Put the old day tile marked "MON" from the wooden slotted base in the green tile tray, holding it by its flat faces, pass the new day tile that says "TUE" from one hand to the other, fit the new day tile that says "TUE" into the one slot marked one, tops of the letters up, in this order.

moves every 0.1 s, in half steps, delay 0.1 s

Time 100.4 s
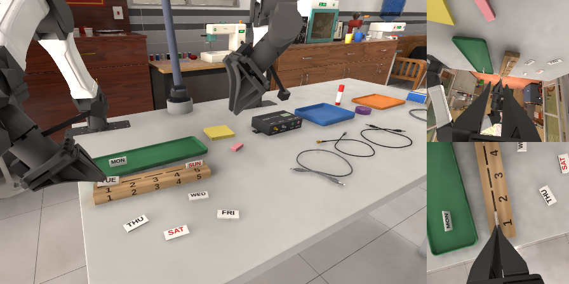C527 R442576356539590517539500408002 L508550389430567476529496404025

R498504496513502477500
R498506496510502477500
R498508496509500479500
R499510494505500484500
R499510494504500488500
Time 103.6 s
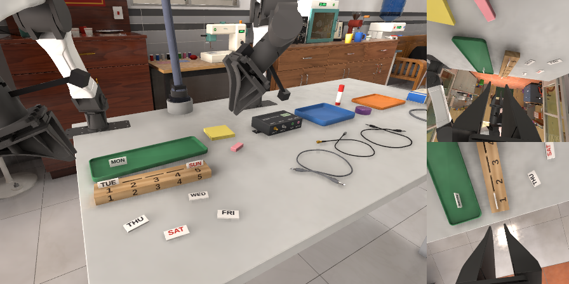C527 R432559351523596514538504407022 L508550389430567476529496404025

hold
hold
hold
hold
hold
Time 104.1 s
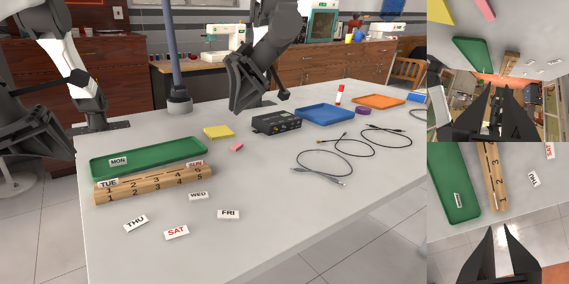C527 R432559351523596514538504407022 L508550389430567476529496404025

done
